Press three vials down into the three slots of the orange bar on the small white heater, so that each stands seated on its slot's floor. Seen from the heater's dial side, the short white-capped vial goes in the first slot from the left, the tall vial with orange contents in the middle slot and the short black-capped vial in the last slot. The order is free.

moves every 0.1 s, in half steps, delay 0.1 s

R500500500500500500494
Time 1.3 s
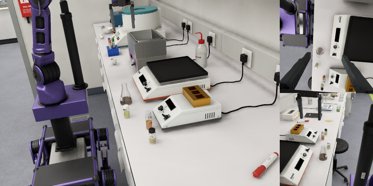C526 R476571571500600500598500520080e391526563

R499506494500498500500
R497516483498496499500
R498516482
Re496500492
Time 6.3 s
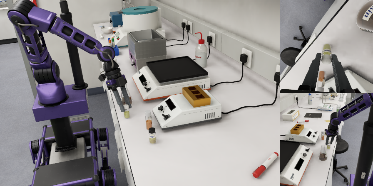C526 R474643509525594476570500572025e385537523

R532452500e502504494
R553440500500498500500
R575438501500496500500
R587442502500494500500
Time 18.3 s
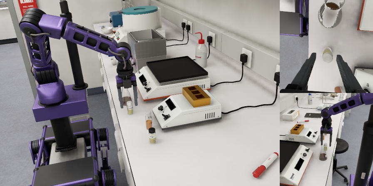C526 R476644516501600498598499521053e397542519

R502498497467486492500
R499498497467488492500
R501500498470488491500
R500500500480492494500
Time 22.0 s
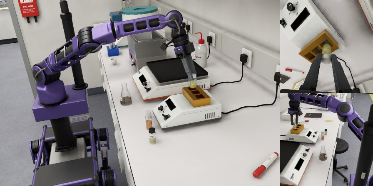C526 R547614510528594481556500583025e443570529

R496506499
R497510501501498498500
R499512502
R500512500500500500500
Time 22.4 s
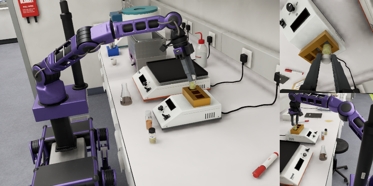C526 R546616510529594481556500583025e442569527

R500510500
R500512500
R498512499e500508490
R500512500
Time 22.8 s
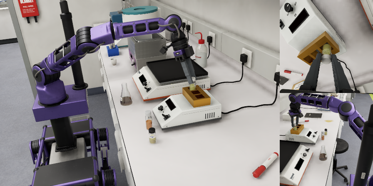C526 R546618510528594481556500583025e442570526

R500512500
R500510500
R499510497
R500510500
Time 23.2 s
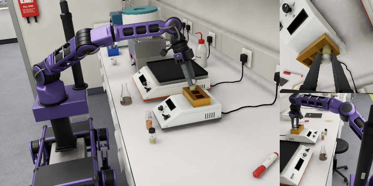C526 R546620510528594481556500583025e442571525

R500512500
R500512500
R500510500
R500510500
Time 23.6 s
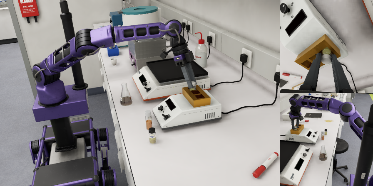C526 R546623510528594481556500583025e441571525

R500512500
R500500500
hold
hold
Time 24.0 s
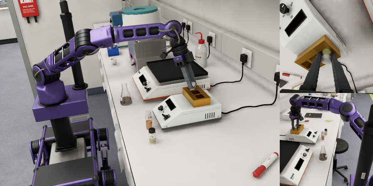C526 R546623510528594481556500583025e441571525

hold
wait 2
R500500500500500500520
hold
hold
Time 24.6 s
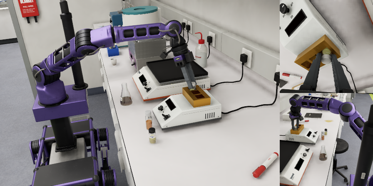C526 R546623510528594481556500583040e441571525

hold
hold
R500490500
R500476500
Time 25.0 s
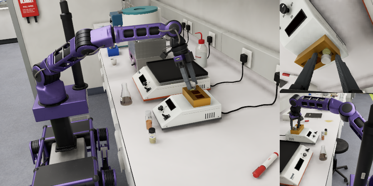C526 R546622510528594481556500583045e441571525

R495450497
R488422489
R464428470499502497500
R439464448498502496500
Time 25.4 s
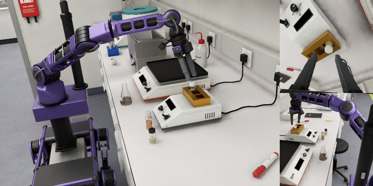C526 R543609507529594480556500583045e438566526

R421498428496504495500e405452437
R418522429496504495500
R418534429497504493500
R420538430496504492500
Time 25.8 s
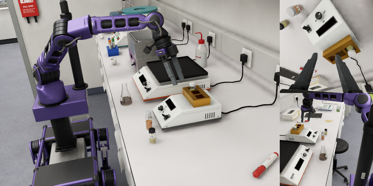C526 R526612492533591476559500581045e418556514

R423540429496504492500e415478468
R424544430495504494500e423486471
R423548429496504495500
R426548431496504495500
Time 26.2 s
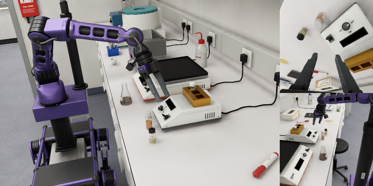C526 R509622477537589472561500579045e400552508

R434548434496502495500
R445546442498502496500
R459538457
R478528472e484512484
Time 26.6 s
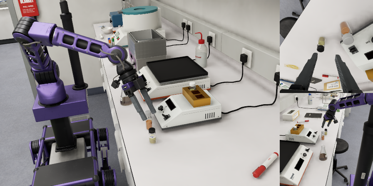C526 R497631465539587469563499578045e391552505

R492516487e494510488
R499508494
hold
R500500500
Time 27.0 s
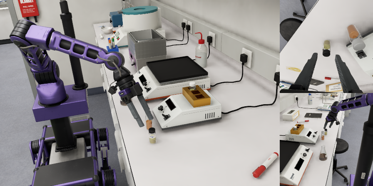C526 R496633463539587469563500578045e390553503

R500500500498500499500
R504506498
R509518494
R514530487499500502500
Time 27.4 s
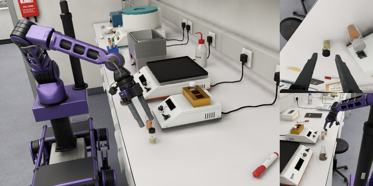C526 R497635462539586469562500578045e391554503

R517540485
R518538488
R511526491
R506512495
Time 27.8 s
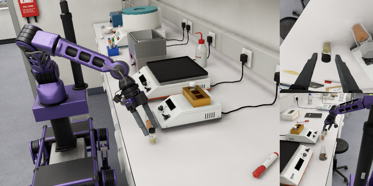C526 R500642460539587468563500578045e396558500

R502504497498500499500
hold
hold
R500500500500500500460
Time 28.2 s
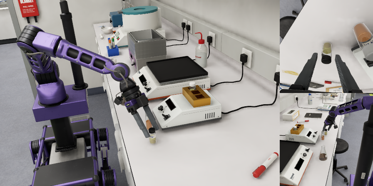C526 R500643459539586468563501578045e396559500

R502500501501500498460
R502498501501500498460
R501486503
R507468505
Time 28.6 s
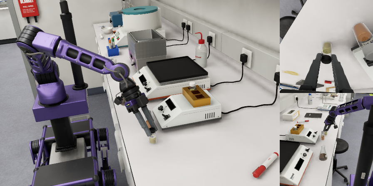C526 R501642460540586468563500578025e396558501

R524446514e507494507
R541430526
R556426539
R569430545
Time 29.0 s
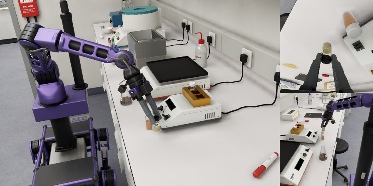C526 R508628465540586469562500578025e400556504

R576438548
R577444551
R580450553500502500500e572518526
R584456554
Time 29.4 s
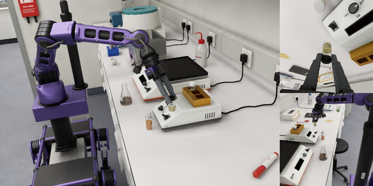C526 R525615476539587469563500578025e414558510

R589466554
R589472554
R582488547
R570502539
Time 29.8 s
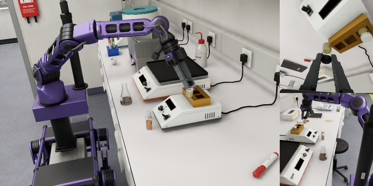C526 R543610487539587469563499578025e433565519

R549512524
R526514511
R510508502
hold
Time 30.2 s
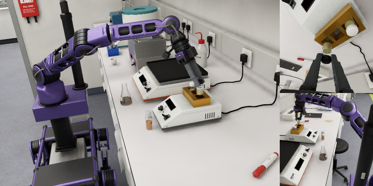C526 R551612490539587469563499577025e440571524

hold
hold
R497502501499500502500
R496506502
R496510502
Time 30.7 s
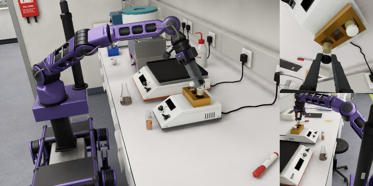C526 R550613490538587468563500578025e440570524

R498510499
R498512499
R500512500
R500510500
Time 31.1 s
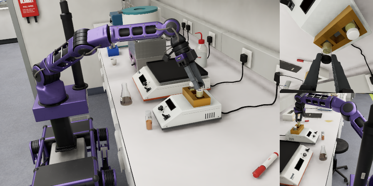C526 R550615490539587468563500578025e439570523

R500512500
R498512499
R500512500
R500510500
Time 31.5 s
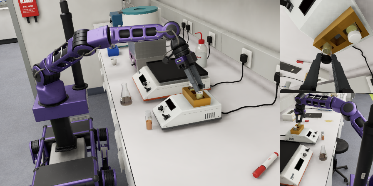C526 R550618490538587468563500577025e439571522

R500512500
R500512500
R500512500e498506492
R500510500e497506491
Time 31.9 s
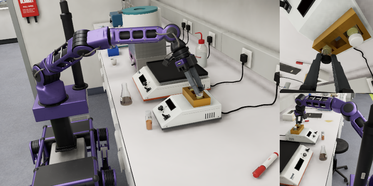C526 R550621490538587468563500578025e439571521

R500510500
R500512500
R500512500
R500510500
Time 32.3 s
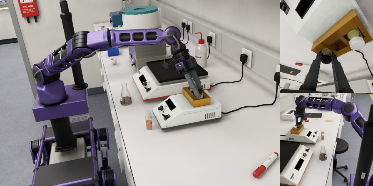C526 R550623490538587468563500577025e439572520

hold
hold
R500500500
hold
hold
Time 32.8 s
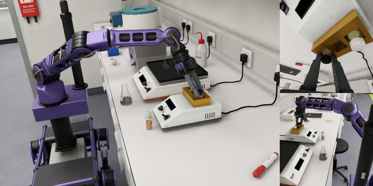C526 R550623490539587468563500577025e439572520

hold
hold
hold
R500502500500500500520
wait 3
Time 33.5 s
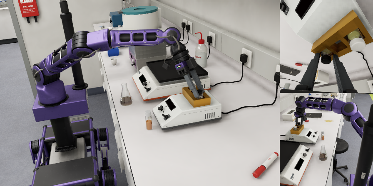C526 R550623490538587468563500577045e439572520

R496494502
R491484506
R479468510
R460452516
